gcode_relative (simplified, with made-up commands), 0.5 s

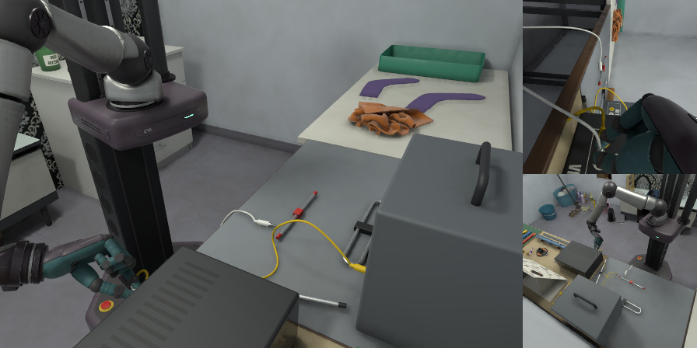R 456 -267 59, 77 33 -54, -26 94 21, 0, tips 19 36 125, 24 51 126, 6 45 62, -10 43 56, -22 42 51. Base. Camera 899 -424 522, -59 62 -52, 73 69 -2

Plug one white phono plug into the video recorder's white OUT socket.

G91 G1 X-6.7 Y-2.7 Z-1.1
M100 (base) 0.4 0.1 0.1
